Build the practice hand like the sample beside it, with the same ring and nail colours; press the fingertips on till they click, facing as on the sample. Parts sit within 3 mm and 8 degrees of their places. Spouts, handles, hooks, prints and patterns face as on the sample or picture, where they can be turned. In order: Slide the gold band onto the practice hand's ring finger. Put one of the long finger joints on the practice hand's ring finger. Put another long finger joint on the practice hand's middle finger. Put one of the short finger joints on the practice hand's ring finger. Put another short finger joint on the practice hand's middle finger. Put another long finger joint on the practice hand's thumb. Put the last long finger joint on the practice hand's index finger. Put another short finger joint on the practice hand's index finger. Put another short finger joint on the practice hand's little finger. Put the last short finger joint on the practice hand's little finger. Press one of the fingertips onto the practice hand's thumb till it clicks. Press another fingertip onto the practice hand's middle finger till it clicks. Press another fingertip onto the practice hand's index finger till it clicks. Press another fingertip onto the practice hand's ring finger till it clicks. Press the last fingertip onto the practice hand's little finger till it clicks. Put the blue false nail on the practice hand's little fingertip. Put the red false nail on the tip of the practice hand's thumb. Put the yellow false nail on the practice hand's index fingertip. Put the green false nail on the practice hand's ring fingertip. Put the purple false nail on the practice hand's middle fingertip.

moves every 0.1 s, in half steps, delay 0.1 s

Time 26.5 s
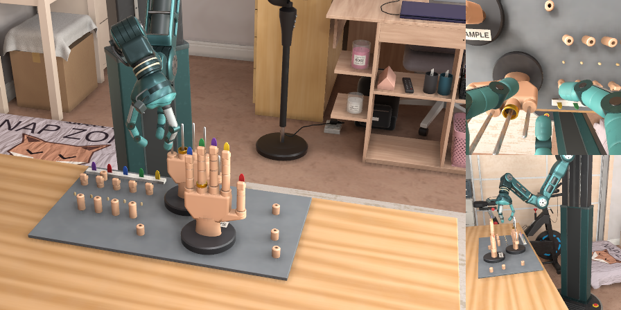C528 R457682609500600500425500567043t500464653i523513653m477513653e459662678

R486534490498498500500t500502499i496497498m504498498
R484534490t500502499i494496498m506496498
R484534490500498502500t500504500i499500500m501500500
R486532490t500505499i497498499m502499499
R486532490500498500500m502499499
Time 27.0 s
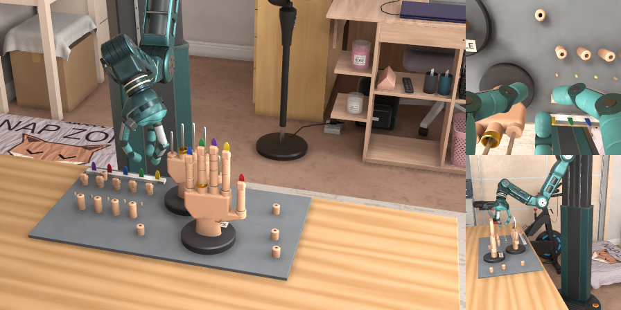C528 R452691606500600500424500565027t500474652i517510652m483510651e457662679

R486534490500498500500t500499500i501501500m499501500
R486534492t500502500i499499500m502499500
R488532492500498500500t500502500
R490532492
R492532494498498502500t500499501i502501501m498501501
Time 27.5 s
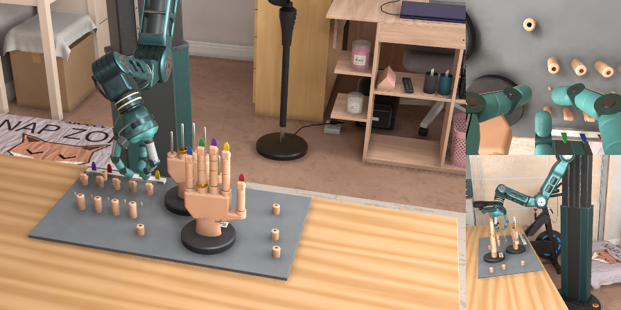C528 R447700603500600500423500564023t500478651i516509651m484509651e455662679

R492532496498498502500t500499501i504502501m496502501
R494532498m496502501
R496530496
R498524498
R500518500
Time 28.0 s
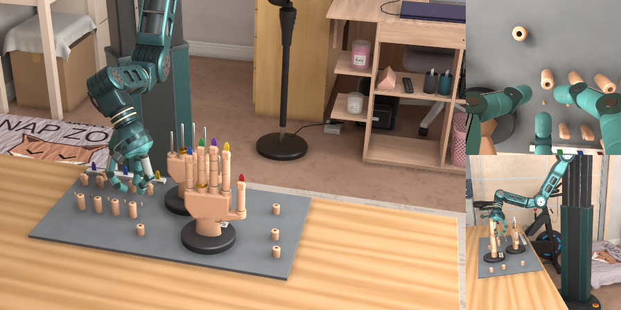C528 R444708601500600500423500563028t500478652i519511652m481511652e454661678

R502514502
R504510502
R504508502
R504508502
R504506502
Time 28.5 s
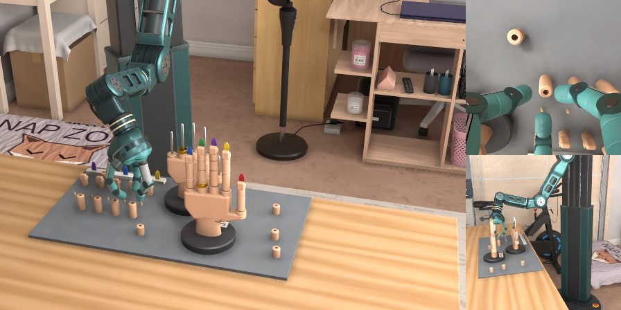C528 R443711601500600500423500563028t500478652i519511652m481511652e454661679

hold
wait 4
R502500502
hold
hold
hold
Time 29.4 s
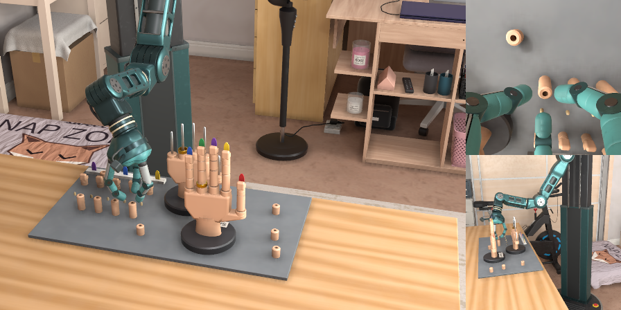C528 R443712601500600500423500563028t500478652i519511652m481511652e454661679

R502518506502498500500
R502536508
R502536508
R504528506
R504516504
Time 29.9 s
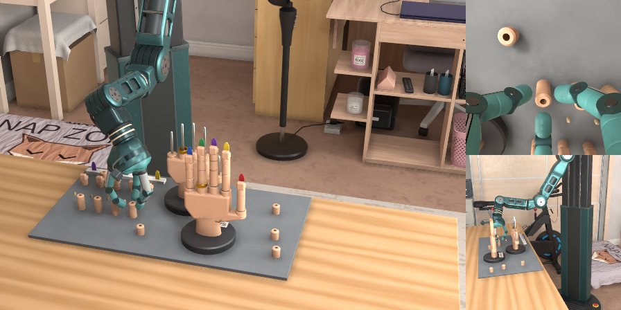C528 R443718602500600501422500563028t500478652i519511652m481511652e453662679

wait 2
Rt500502500i498499500m502499500
Rt500505500i496498500m504498500
hold
Rt500505500i496498500m504498500
Rt500505500i496498500m504498500
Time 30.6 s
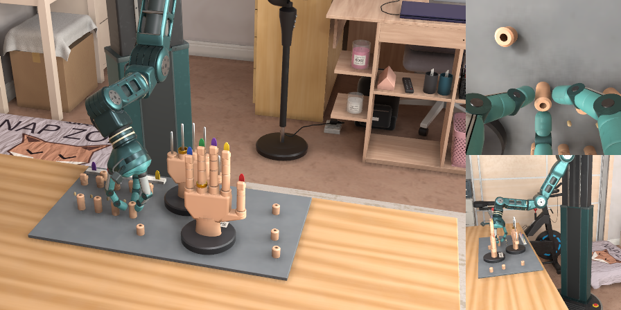C528 R443719602500600500422500563021t500482652i517510652m484509652e453662679

Rt500501500i499500500m501500500
Rt500504498i495497497m505497497
Rt500508496i489494494m511494494
Rt500511494i485492492m514492492
hold
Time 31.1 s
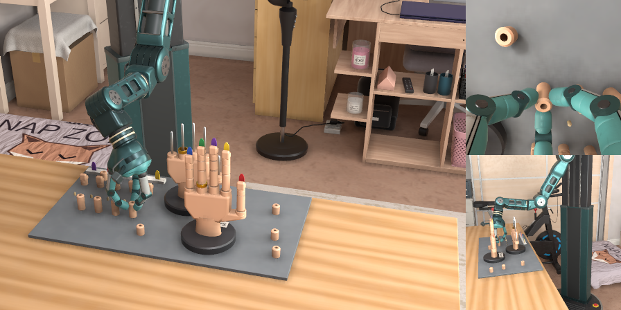C528 R443719602500600500422500563013t500485652i513508651m487507651e453662679

hold
R504492502
R504480502i488493493
R506462502
R510448506
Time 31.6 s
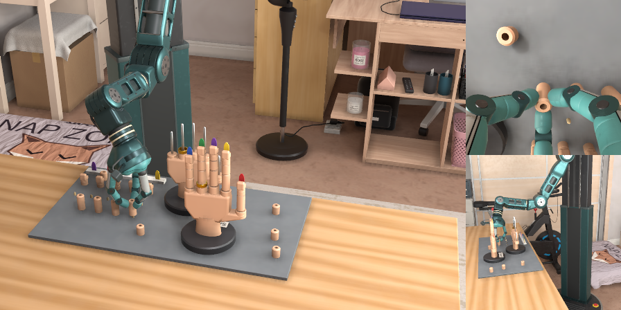C528 R443717602500600500422500563012t500486651i513507651m488507651e453662679

R516446508500506500500
R522448512500512500500
R532436518500516500500
R540418523500518500500
R544410525502518500500
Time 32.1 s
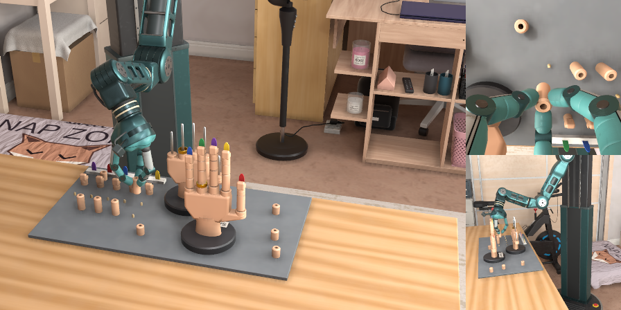C528 R447702604500600500427501569012t500486651i513507651m488507651e456663681

R546410525502520500500
R546410523502524502500
R546414523502526502500
R548422525500526500500
R554432529500528500500
